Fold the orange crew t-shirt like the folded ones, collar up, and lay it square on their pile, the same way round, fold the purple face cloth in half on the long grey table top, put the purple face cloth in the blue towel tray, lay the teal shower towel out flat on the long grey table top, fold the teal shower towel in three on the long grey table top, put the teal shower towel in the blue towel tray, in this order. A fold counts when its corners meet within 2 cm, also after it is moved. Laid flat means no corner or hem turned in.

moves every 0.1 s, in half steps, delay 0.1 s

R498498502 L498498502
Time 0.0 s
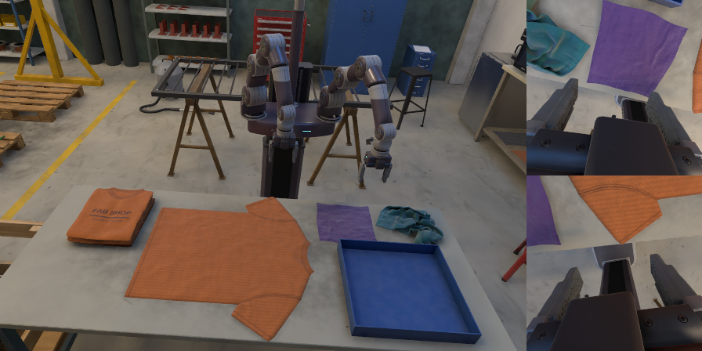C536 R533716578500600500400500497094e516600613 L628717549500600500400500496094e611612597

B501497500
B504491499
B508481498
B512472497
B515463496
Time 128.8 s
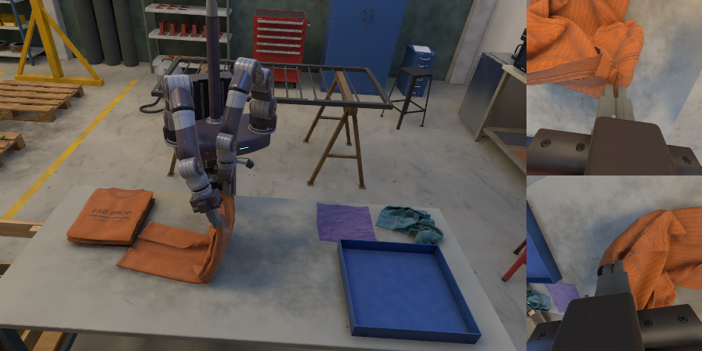C536 R473716470534593486407536508002e438615528 L477718519500600500511500599004e493610564

R469498502 L468500502 B507516500
R468500502 L467498504 B507516500
R465498504 L465498504 B507516500
R465498504 L467498504 B507516500
R465498504 L465498504 B507516500
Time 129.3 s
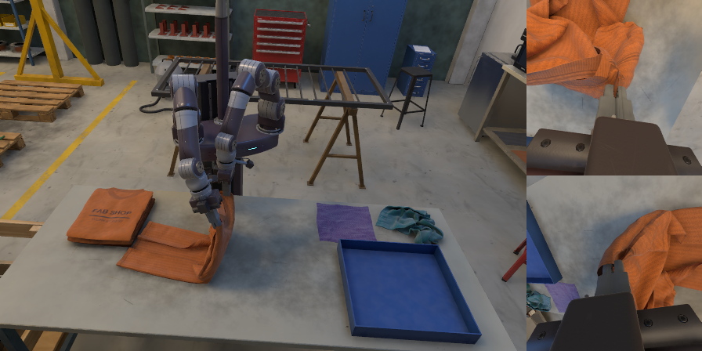C536 R473716469535593486407536508002e442614528 L477718519500600500511500599004e497612563

R467498504 L467498504 B506516500
R469498504 L469498504 B506516500
R469498504 L469498504 B507516500
R469498504 L469498504 B507515500
R469498502 L469498502 B506515500
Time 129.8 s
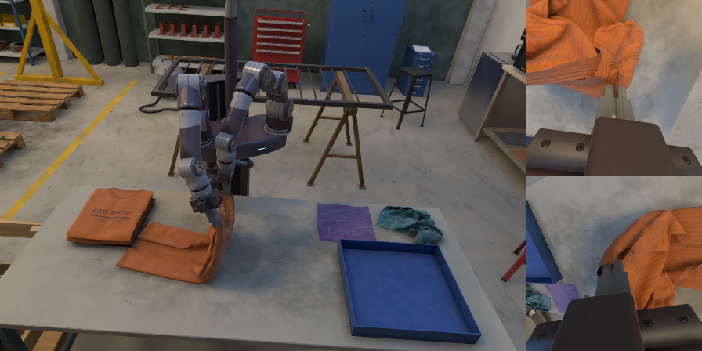C536 R473716470535593486407536508002e447614528 L477718519500600500511500599004e502614563

R468498502 L468498502 B506514500
R469498504 L469498506 B506514500
R471498505 L471498505 B506514500
R473498505 L473498503 B506514500
R473496503 L473498503 B506513500
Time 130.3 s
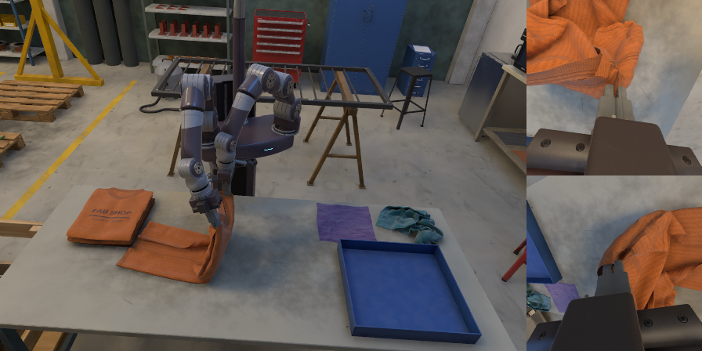C536 R472716470535593486407536509002e452614528 L477718519500600500511500599004e506617563

R473498503 L475498505 B505512500
R473498503 L473498503 B505512500
R475498505 L475498505 B505512500
R477498503 L477498505 B505511500
R479498504 L479498504 B504510500
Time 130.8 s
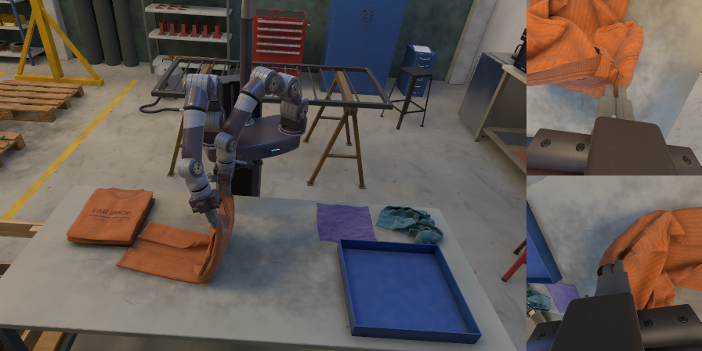C536 R473716470535593486407536509002e456614528 L477718519500600500511500599004e510619563

R479498504 L479498504 B504510500
R481498504 L481498504 B504510500
R483496504 L483498504 B504509500
R486498502 L486498502 B504508500
R486498502 L486498502 B503507500
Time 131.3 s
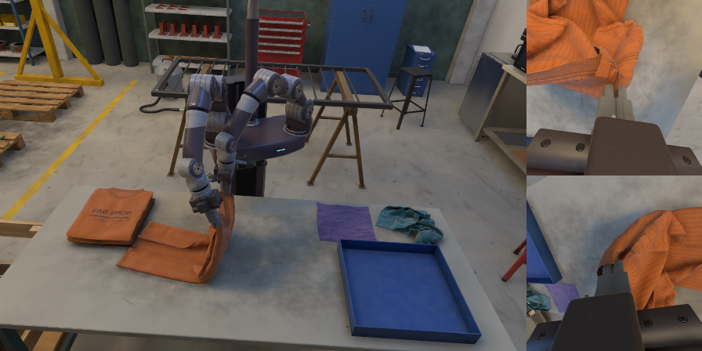C536 R473716470535593486407536509002e459614528 L477718519500600500511500599004e512621563

R486498502 L486500502 B503507500
R487498504 L487498504 B502506500
R491498505498500500500 L491496505 B502505500
R491496505 L494498503 B502504500
R492496503 L494498503 B502504500
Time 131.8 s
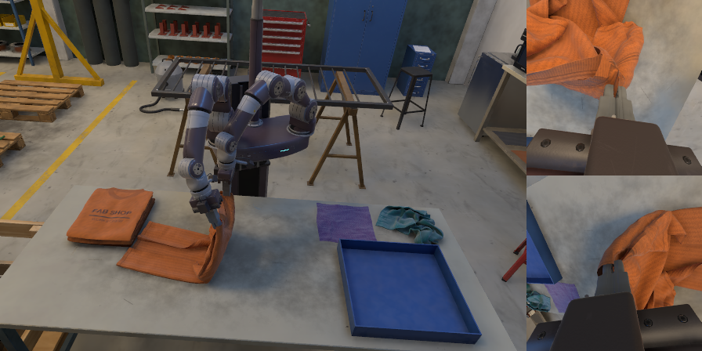C536 R473716470535593486407536508002e460614528 L477718519500600500511500599004e514622563

R494498501 L494498501 B501503500
L496498501 B501502500
R498498504 L498498504 B501502500
hold
hold
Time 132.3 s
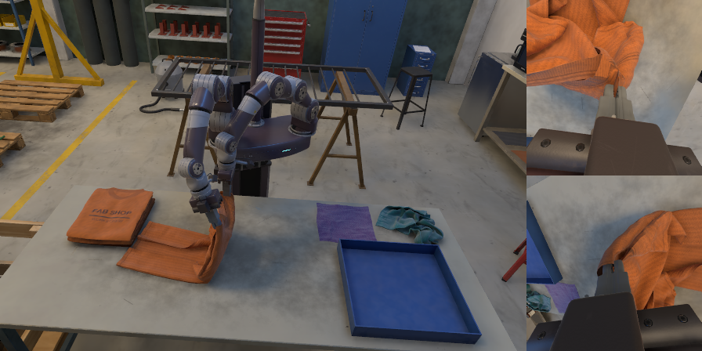C536 R473716470535593486407536508002e461614528 L477718519500600500511500599004e514622563

hold
hold
hold
hold
hold
R508502503 L508504503
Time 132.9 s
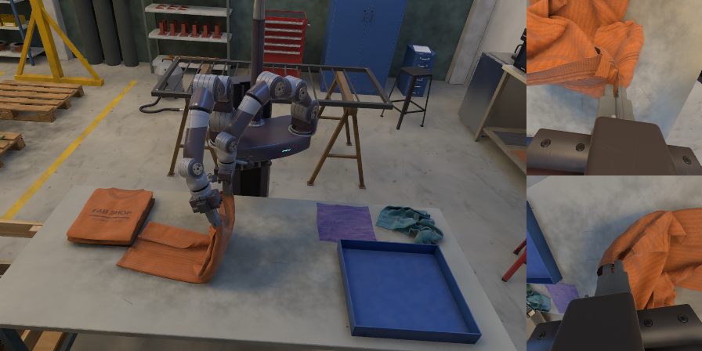C536 R473716470535593486407536508002e461614528 L477718519500600500511500599004e515622563

R518510504 L516510504
R532520504500498502500 L528520505500498502500
R546530506 L539530507
R556538505500498504500 L550538506500498504500
R562544504 L554542505500498504500
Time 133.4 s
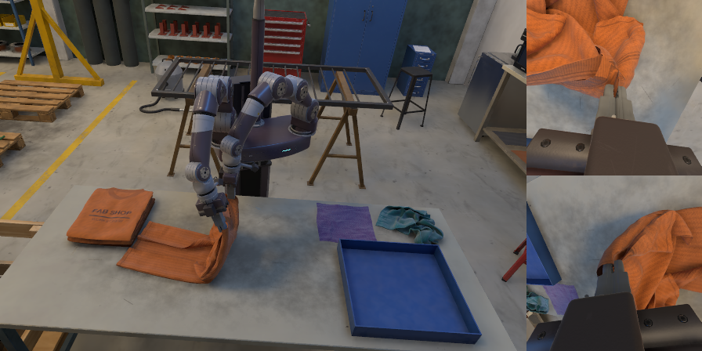C536 R480722470534593486407535507002e466617525 L484724519499600500510500600004e518622561

R564548504501498504500 L556544505500498504500
R564546504501498504500 L556546505499498506500
R562548506500498504500 L556544507499498506500
R562548506500498504500 L556544507499498506500
R562548506500498504500 L556544505499498506500
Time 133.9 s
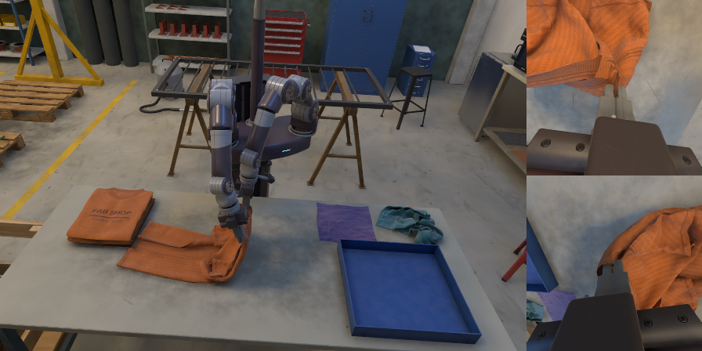C536 R496734470530595488405531506002e474624520 L497736520494600500508500600004e523625557

R562550506501498504500 L556544505501498508500
R562552506501498504500 L554544505501498508500
R560552503499498506500 L554546505499496508500
R558552503501498506500 L554544505499496510500
R558550503501498506500 L554542505501498510500
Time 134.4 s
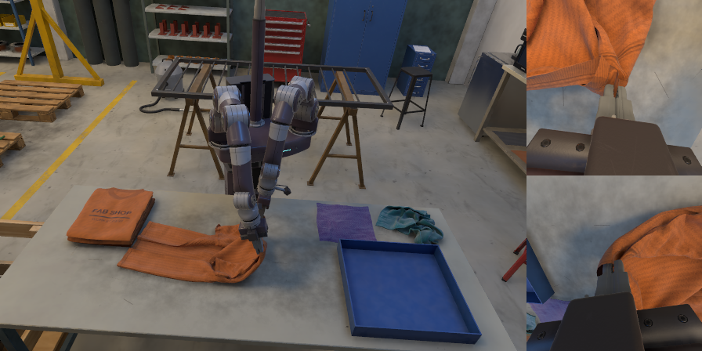C536 R512749471525596490403526505002e487635515 L512749520486599500506500600004e532631551

R560550503501498506500 L554542503501498510500
R562550504501498506500 L556542505501498512500
R562548504501498506500 L558540505501500512500
R564544504499500506500 L560540505500500514500
R566542502501500506500 L560538505500500514500
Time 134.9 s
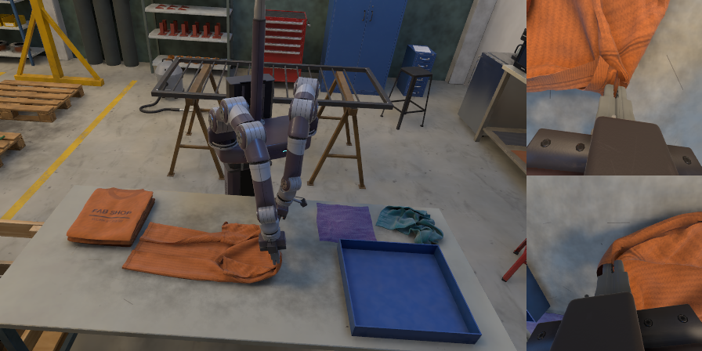C536 R528763471519598493402519503002e500649511 L526761520475597501504500600004e546642548

R568540502501500504500 L562534504500500516500
R568536502501500504500 L564532504500500518500
R568534502501500506500 L564530504500500518500
R562528502501500506500 L560524503500500518500
R552520500501500506500 L552516504500500516500
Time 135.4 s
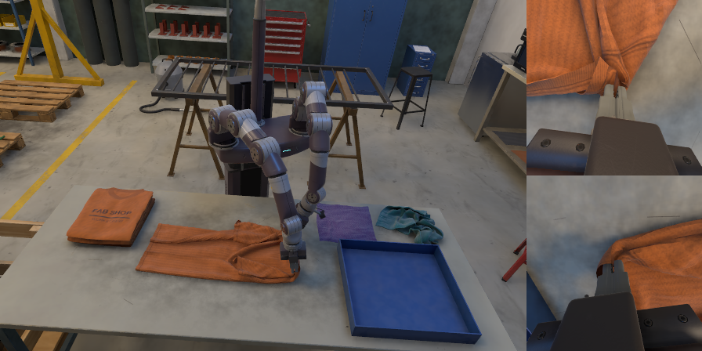C536 R547774472513599495401513503002e513665513 L544770521459591502504500600004e564654547

R534512500501500504500 L538508503501500512500
R518506502 L522504503499500506500
R508502503 L508502503
L500500502
hold
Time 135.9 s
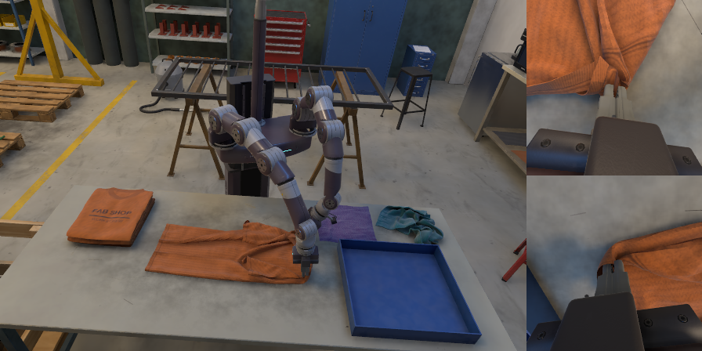C536 R555778472510599496401510504002e517675516 L553773521450587502504501600004e574660548

hold
L500498502
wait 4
R498504502 L504502502
R496510503500500500516 L512508503500500502526
R493510505 L516508502
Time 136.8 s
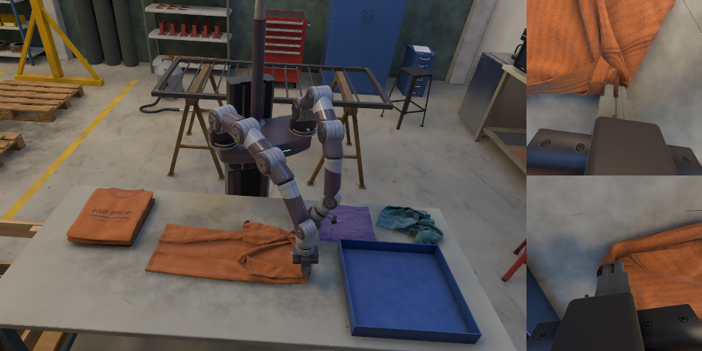C536 R555779472510599496401510503002e517675515 L553774521451587502504501600004e574660548

R491506507500500500503 L518506500500500498532
R492498517 L522504501501500492500
R495494528 L528502499499500488500
R498488530 L532496500498500486500
R500482530 L534490500498500482504
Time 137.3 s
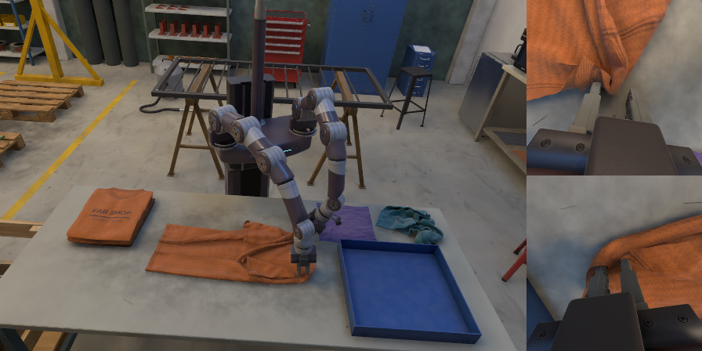C536 R554780475510599496401510504020e517673516 L559776521454589502504500600036e577661548

R499470524 L528474503501500478500
R498460518500500500504 L522456505499500476504
R495452511 L515440512499500476500
R491446509500500500509 L511428522499500474500
R487442504 L507426539499500472500
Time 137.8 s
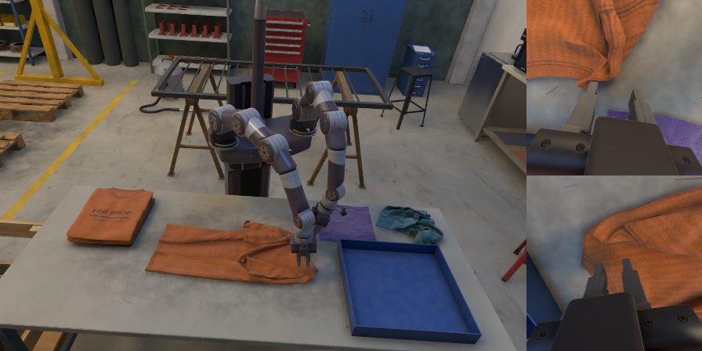C536 R554772480510599496401510503024e519661518 L567767522472596501504501600044e575649550

R481442504502500502506 L504430553499500472500
R480450502 L504444567499500472500
R482458502500500500504 L505458575501500474500
R486468502e494484501 L505472575502502484500e489456507
R490478501 L504484569
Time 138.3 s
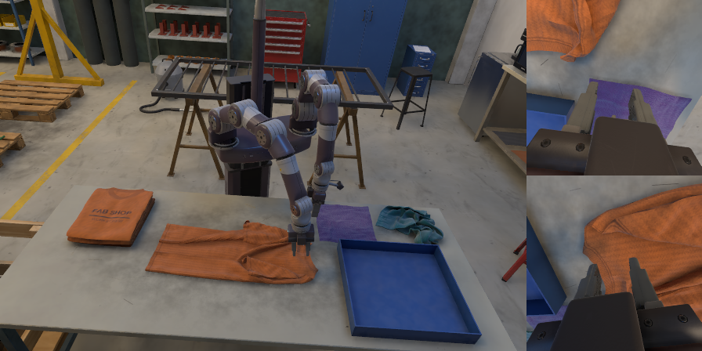C536 R549757481510599496401510504040e515647519 L569750539499600499504501600044e566625558

R494488501 L503492545
L500498520
L500498504500500500500
hold
hold
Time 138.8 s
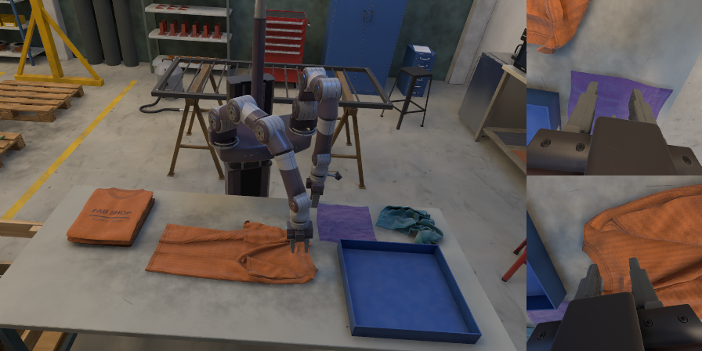C536 R548755481510599496401510504040e514645520 L570749546500600500504500600044e567623559

L498498502
hold
B499498497
B493491486
B485482470
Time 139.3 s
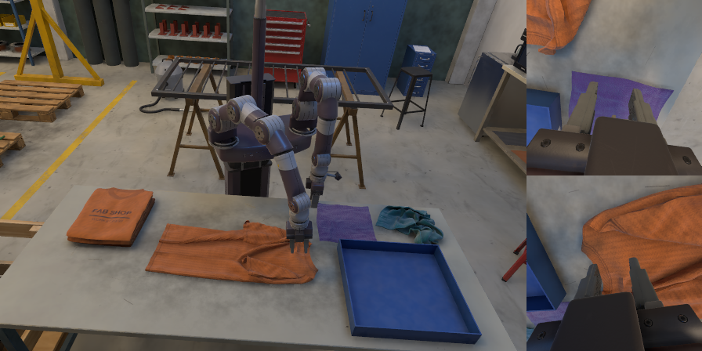C536 R547755481509599496401510504040e514645520 L569749546500600500505500600044e567623559

B478473455
B472465443
B467460435
B465458431
B465459432
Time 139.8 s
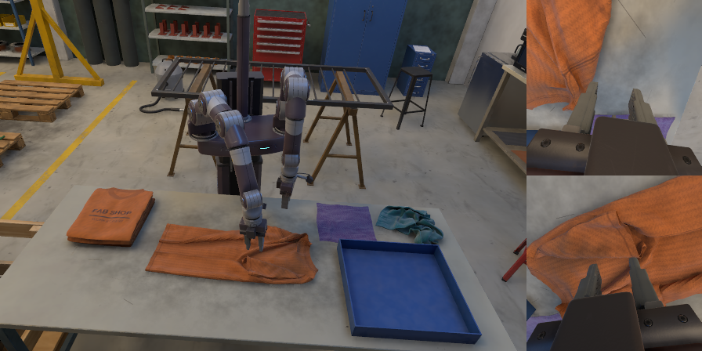C536 R493755484509599494404510526040e469645530 L529749543500600500527500596044e530623556

L504500502 B468462438
B473468447
B480476459
B488485475
hold
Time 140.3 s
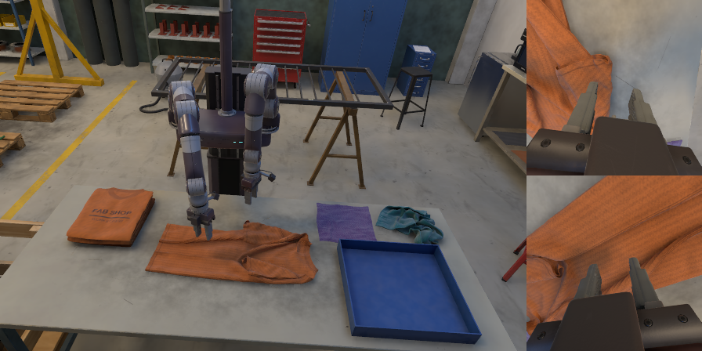C536 R452755497508599492410511543040e437646545 L498749548500600500544500590044e502623560

hold
R494498503500496502500 L505506491500504500500 B500500500
R474494511500492502500 L498510486500510500500
R449490524502484502500 L490514481500516500500
R432486532502476502500 L490522469500522500500
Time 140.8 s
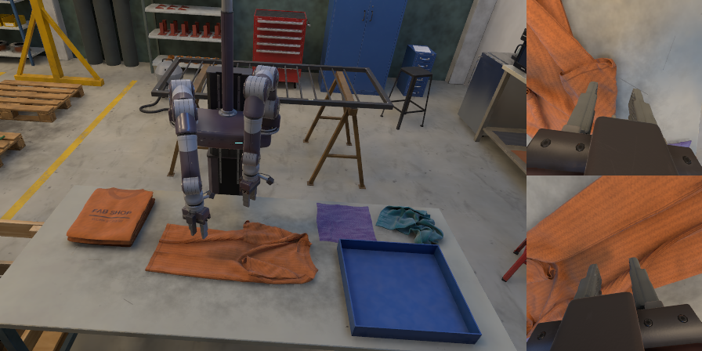C536 R447754498507600493408509537040e434643546 L498751544500600500550500587044e501626558

R423486533503474504500 L493530459500526500500
R423488533503472506503 L496532453498528500500
R423488533503472506500 L496530453498528500500
R421486535503472506500 L495530455498530500500
R419486534503472506500 L495530457498528500500
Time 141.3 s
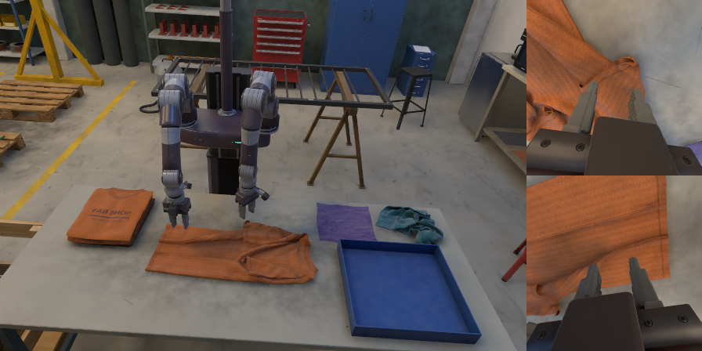C536 R429752506504600496401505515040e424637548 L497759533500600501569500572044e500634552

R419486534503472504500 L493530457500528502497
R423486533503472504500 L493528455500528502500
R430488532503474506500 L497526459498526500500
R447490524503482506500 L498520469498518500500
R466492516501488504500 L498512482498512500500
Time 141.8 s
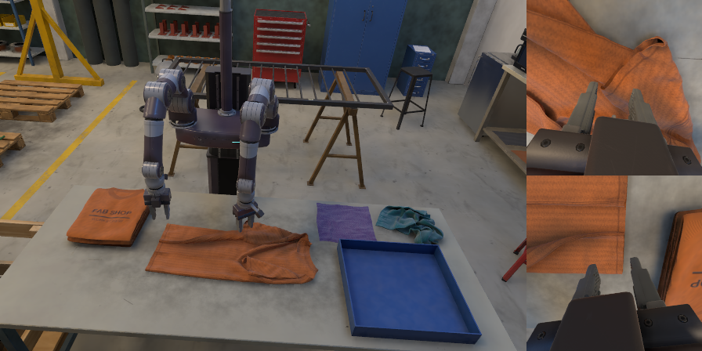C536 R409748514501600499400501490043e413631551 L495768521500600501585500553044e500644546

R485496510
R495498505
hold
hold
hold
hold
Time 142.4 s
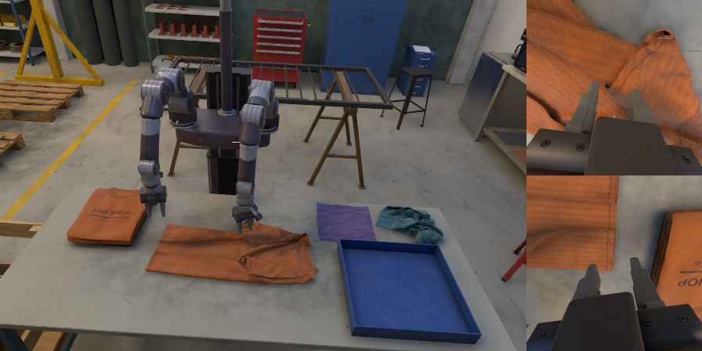C536 R405748516500600500401500487043e410630552 L495769519500600500587500550041e500647545

R502498502 L502502500
L504506500
L506512499
L508518499
L510524497
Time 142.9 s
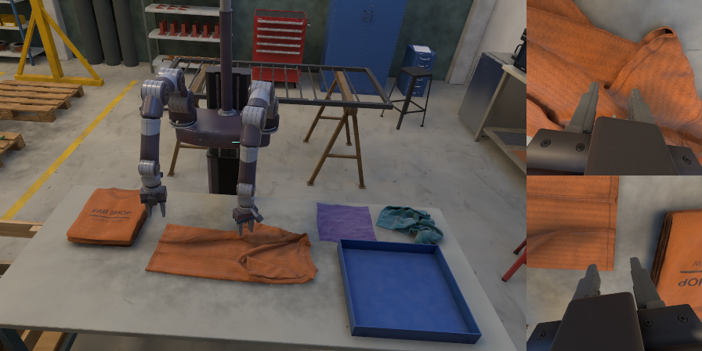C536 R406748516500600500401500487043e410630552 L496771519500600500587500550041e500649544

L513526496
L513524496
L510520499
L508512499
L506508501
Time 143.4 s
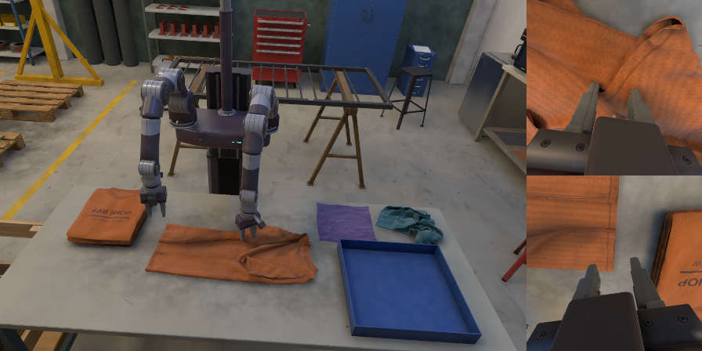C536 R406748516500600500401500487043e410630552 L499778517500600500587500550041e502655542

hold
hold
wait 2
L502498502500500500493
L502498502500500500490
L504498502500500500495
